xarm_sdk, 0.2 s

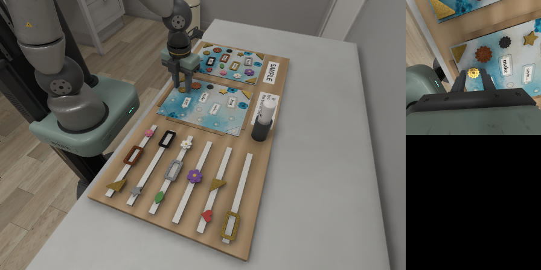R 334 176 38, 0 0 -100, 98 -20 0, 35. Camera 592 -349 503, -21 59 -78, 94 34 1
arm.set_servo_cartesian([334.3, 175.9, 37.8, 179.9, -0.2, 78.5])
arm.set_gripper_position(274)

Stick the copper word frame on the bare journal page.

arm.set_servo_cartesian([334.3, 158.4, 51.8, 179.9, -0.2, 79.2])
